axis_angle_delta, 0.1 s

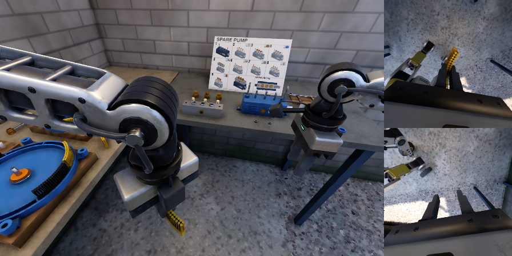R 332 -328 118, -5 2 -100, 92 -39 -5, 42. L 276 0 141, 0 1 -100, 42 -91 0, 8. Base. Camera 123 -17 445, 76 -16 -63, -20 -98 0

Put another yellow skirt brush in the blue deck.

right position: 0.0 0.0 0.0; rotation: 0.76 0.38 -0.52 0.2
left position: 0.0 0.0 0.0; gripper: 0.0
base: 6.1 0.0 0.0
